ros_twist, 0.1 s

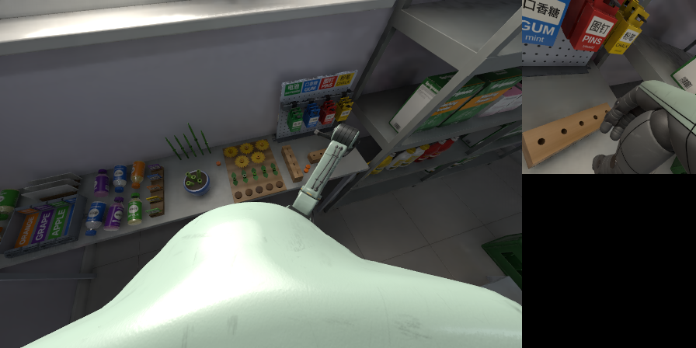R 547 -431 933, -1 -1 -100, 65 -76 0, 33, tips 20 30 149, 30 82 150, 8 82 150, -13 48 80. Base. Camera 96 -10 1607, 50 -7 -87, -14 -99 0

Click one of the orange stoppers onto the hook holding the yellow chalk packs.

twist: {linear: {x: -0.060, y: 0.046, z: -0.088}, angular: {x: 0.03, y: -0.01, z: 0.25}}
gripper: {position: 0.033}
thumb: {thumb_x: 0.000, thumb_y: 0.000, thumb_z: 0.000}
index: {index_x: 0.000, index_y: 0.000, index_z: 0.000}
middle: {middle_x: 0.000, middle_y: 0.000, middle_z: 0.000}
ring: {ring_x: 0.000, ring_y: 0.000, ring_z: 0.000}
cmd_vel: {linear: {x: 0.000, y: 0.000}, angular: {z: 0.00}}
